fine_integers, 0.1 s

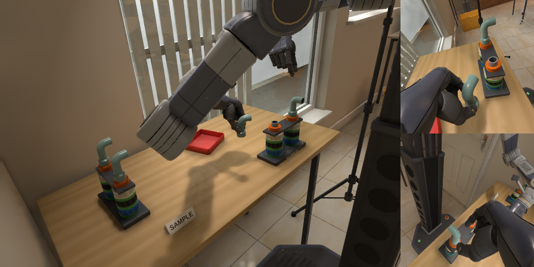R 266 -165 287, -34 -12 -93, -34 94 0, 22, tips 15 21 125, 15 72 126, 7 43 74, -9 40 66, -21 39 59. L 321 50 133, -34 -9 -93, -24 97 0, 8, tips 17 -30 124, 16 -61 126, 7 -45 63, -10 -43 56, -22 -42 51. Base. Camera -208 634 534, 70 -54 -46, -65 -76 -9
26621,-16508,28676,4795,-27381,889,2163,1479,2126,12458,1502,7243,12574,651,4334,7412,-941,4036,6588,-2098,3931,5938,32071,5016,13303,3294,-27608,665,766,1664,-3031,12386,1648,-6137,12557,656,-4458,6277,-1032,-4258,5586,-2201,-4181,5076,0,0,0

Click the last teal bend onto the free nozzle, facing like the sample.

26684,-20730,28442,4780,-27334,896,2169,1464,2138,12458,1496,7283,12580,644,4360,7367,-945,4005,6560,-2113,3951,5904,31100,3722,14676,1258,-27752,270,0,1851,-4717,11810,1830,-4436,11962,655,-4464,6275,-1054,-4285,5580,-2161,-4181,5064,-7,-9,-3
